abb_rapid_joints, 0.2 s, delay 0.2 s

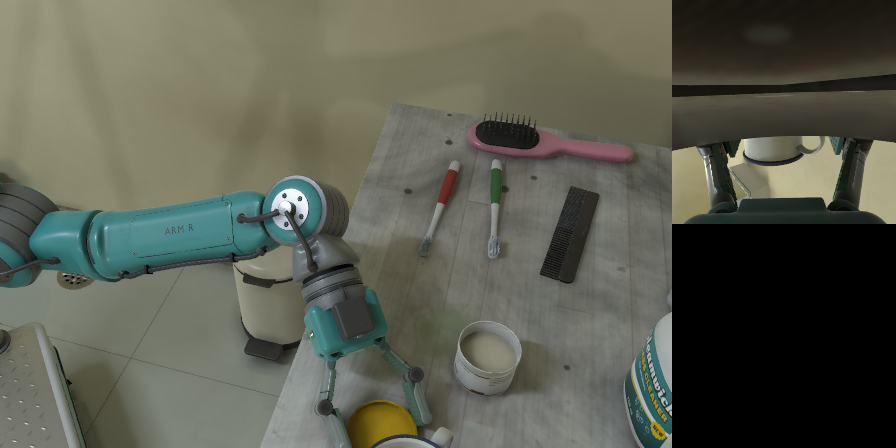R joints 40 26 86 -51 -75 -126, 749 -594 15, -11 -88 -47, 99 -12 0, 71. Camera 559 -840 619, 34 61 -72, 87 -49 0
MoveAbsJ [39.5,25.8,86.1,-50.6,-74.5,-125.7], vmax, fine, tool0;
g_MoveTo 70.9;

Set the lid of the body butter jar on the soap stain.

MoveAbsJ [38.6,25.2,90.9,-48.8,-77.1,-124.2], vmax, fine, tool0;
g_MoveTo 61.0;
